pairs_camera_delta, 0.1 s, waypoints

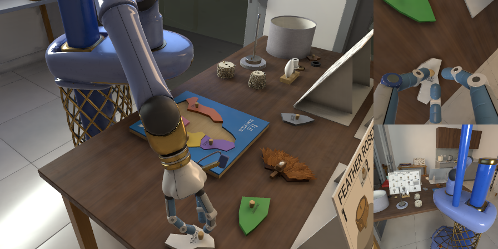R 28 210 646, 31 90 30, -27 38 -88, 23, tips 0 -20 146, 17 10 146, -17 10 146. Base. Camera 602, 0 -81 -58

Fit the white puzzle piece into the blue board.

position x=+1 y=+7 z=+5 rotation rx=+0.2 ry=-0.4 rz=-0.1 grip=+1 thumb thumb_x=+0 thumb_y=+1 thumb_z=+0 index index_x=+0 index_y=+0 index_z=+0 middle middle_x=+0 middle_y=+0 middle_z=+0 | base forward=+0 left=+0 turn_left=+0.1
